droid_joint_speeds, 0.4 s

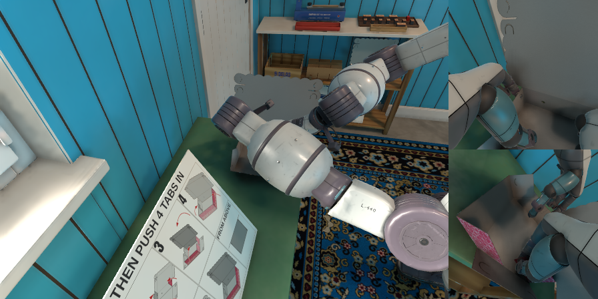R joints 74 21 -67 106 11 -104 58, 683 1 764, -4 -29 -96, 100 -4 -3, 0, tips 23 48 153, 25 63 155, 9 56 77. L joints 73 16 -32 72 66 -77 -15, 826 3 795, -28 -25 -93, -67 74 0, 49, tips 21 -12 153, 21 -108 154, 9 -54 93. Torso joints 420. Base. Camera 658 679 1391, 26 -69 -68, -95 -29 -8

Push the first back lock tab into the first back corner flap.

[0.00, 0.00, 0.00, 0.00, 0.00, 0.00, 0.00, 1.00, 0.000, 0.000, 0.000, 0.000, 0.000, 0.000, 0.000, 0.000, 0.000, 0.12, -0.01, 0.02, -0.06, 0.03, -0.08, 0.02, 0.66, 0.000, 0.000, 0.000, 0.002, 0.003, 0.000, 0.000, 0.000, 0.000, 0.000, 0.000, 0.000, 0.000]
